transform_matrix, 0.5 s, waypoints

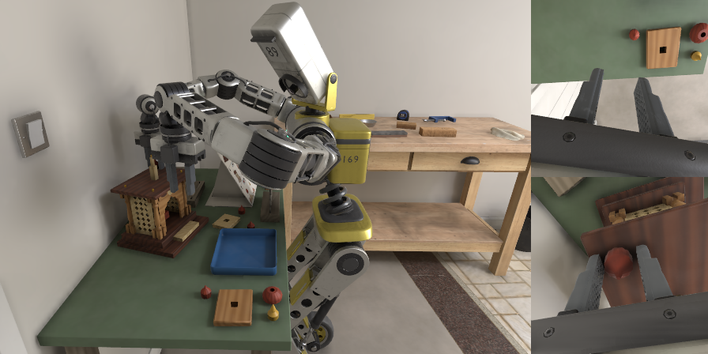R 564 -92 219, 0 0 -100, -94 35 0, 36. L 371 290 306, 0 0 -100, -95 30 0, 34. Base. Camera 167 999 633, 1 -92 -39, -100 -1 0
right matrix: -0.348 -0.938 -0.001 0.564 -0.938 0.348 -0.001 -0.092 0.001 0.000 -1.000 0.219; gripper: 0.036
left matrix: -0.303 -0.953 0.001 0.371 -0.953 0.303 0.001 0.290 -0.002 0.000 -1.000 0.306; gripper: 0.034
base: 0.000 0.000 0.000

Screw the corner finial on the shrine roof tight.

right matrix: 0.714 -0.700 0.000 0.564 -0.700 -0.714 -0.002 -0.092 0.002 0.001 -1.000 0.220; gripper: 0.034
